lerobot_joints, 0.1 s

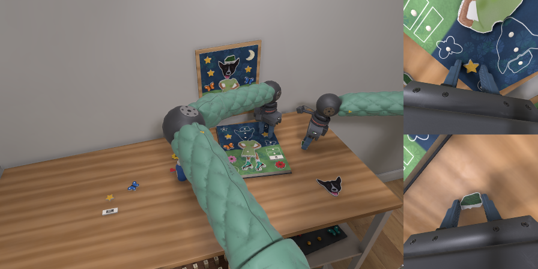R joints 90 52 -99 109 -95 67 8, 777 -223 15, 16 18 -97, 75 -66 0, 45. L joints 99 12 -110 76 103 -74 -5, 882 -88 31, 0 0 -100, 91 41 0, 39. Torso joints 556. Base. Camera 5 417 835, 76 -19 -63, -29 -96 -7
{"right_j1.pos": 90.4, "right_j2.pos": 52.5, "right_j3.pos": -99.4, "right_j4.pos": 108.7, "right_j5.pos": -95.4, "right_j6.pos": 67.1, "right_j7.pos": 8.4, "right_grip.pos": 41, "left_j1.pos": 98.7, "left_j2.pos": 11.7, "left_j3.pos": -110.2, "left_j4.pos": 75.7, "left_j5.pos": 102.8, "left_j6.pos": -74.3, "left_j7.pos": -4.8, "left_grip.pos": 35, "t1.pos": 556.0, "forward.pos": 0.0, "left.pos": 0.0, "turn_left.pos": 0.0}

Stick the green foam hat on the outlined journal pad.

{"right_j1.pos": 90.6, "right_j2.pos": 52.5, "right_j3.pos": -99.3, "right_j4.pos": 108.7, "right_j5.pos": -95.2, "right_j6.pos": 67.2, "right_j7.pos": 8.4, "right_grip.pos": 37, "left_j1.pos": 98.9, "left_j2.pos": 11.8, "left_j3.pos": -110.1, "left_j4.pos": 75.7, "left_j5.pos": 102.9, "left_j6.pos": -74.5, "left_j7.pos": -5.2, "left_grip.pos": 35, "t1.pos": 556.1, "forward.pos": 0.0, "left.pos": 0.0, "turn_left.pos": 0.0}
